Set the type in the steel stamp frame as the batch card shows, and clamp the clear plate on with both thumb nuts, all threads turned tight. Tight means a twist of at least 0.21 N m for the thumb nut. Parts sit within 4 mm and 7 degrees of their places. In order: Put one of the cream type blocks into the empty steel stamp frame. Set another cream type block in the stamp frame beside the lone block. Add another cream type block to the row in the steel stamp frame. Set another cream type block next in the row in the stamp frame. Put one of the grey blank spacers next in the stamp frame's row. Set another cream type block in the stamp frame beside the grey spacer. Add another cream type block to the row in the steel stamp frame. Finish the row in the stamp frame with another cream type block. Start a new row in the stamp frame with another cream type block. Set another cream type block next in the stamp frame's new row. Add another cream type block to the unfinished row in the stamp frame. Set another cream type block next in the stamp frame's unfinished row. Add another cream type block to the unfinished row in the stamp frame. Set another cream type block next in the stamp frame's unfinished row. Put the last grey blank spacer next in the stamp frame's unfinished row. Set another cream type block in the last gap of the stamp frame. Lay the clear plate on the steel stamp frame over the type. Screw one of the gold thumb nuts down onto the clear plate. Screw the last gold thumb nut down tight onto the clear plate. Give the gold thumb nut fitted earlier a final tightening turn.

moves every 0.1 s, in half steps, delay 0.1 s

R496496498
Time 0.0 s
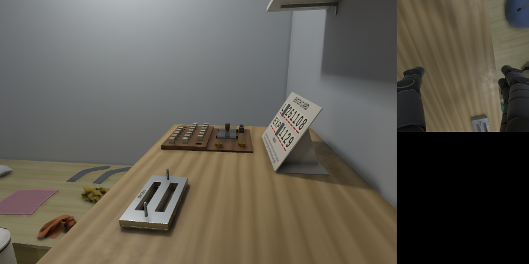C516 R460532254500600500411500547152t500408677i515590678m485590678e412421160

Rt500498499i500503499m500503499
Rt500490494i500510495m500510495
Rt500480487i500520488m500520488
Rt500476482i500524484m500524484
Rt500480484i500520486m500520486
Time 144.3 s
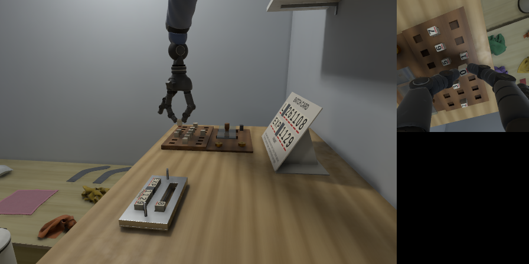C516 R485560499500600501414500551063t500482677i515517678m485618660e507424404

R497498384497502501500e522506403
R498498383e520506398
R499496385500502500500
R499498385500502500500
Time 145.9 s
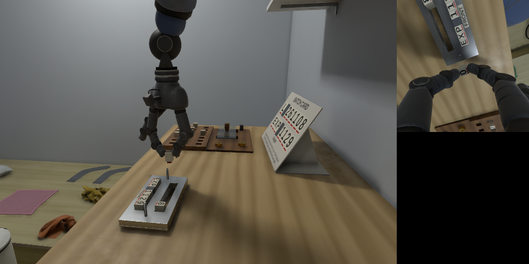C516 R485560402501600500416500555063t500482677i515517678m485618660e496431303

R499498385500502500500e432496386
R498498387e428492391
R498502398498502499500e433492404
R498508415e443496427
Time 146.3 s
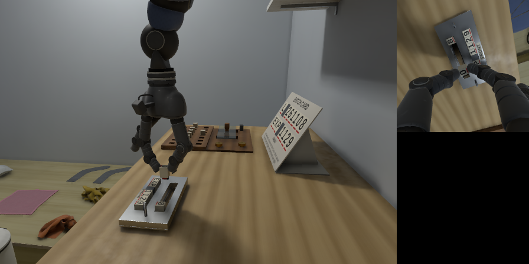C516 R485561379501600501417500556063t500482677i515517678m485618660e480430280

R498520447
R499528476
R502520496
R499506502
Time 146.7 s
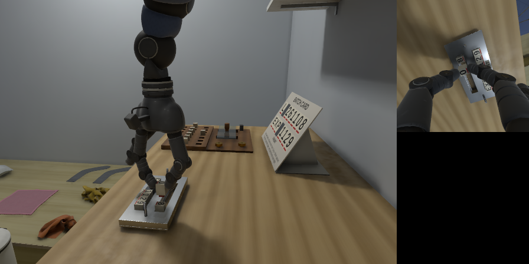C516 R485565371500600500417500556063t500482677i515517678m485618660e476430275

hold
hold
hold
hold
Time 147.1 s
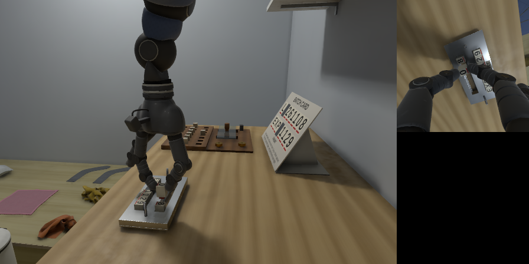C516 R485565371501600500417501556063t500482677i515517678m485618660e476430275

R498498504
hold
R498498504
hold
hold
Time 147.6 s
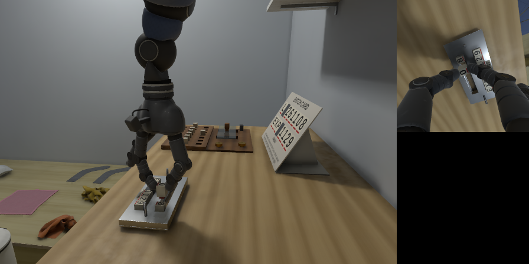C516 R485565372501600500417501556063t500482677i515517678m485618660e477430276

hold
R499500502501502503500
R499506502
R499508502501502503500
R497508501499502502500
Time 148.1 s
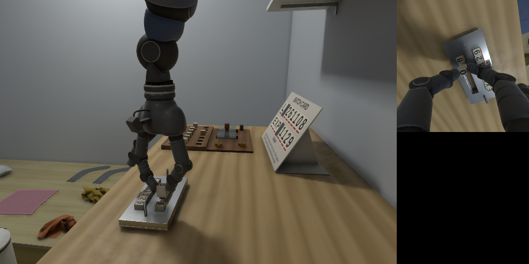C516 R486567372499600500418499557063t500482677i515517678m485618660e477430276

R498510499e504510506
R498510499e502512505
R498508499
R498508499
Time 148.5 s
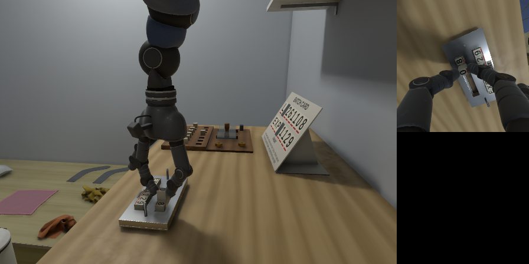C516 R486569372499600500418499557063t500482677i515517678m485618660e478432277

R498508499
R496508498
R497508497
R497508497
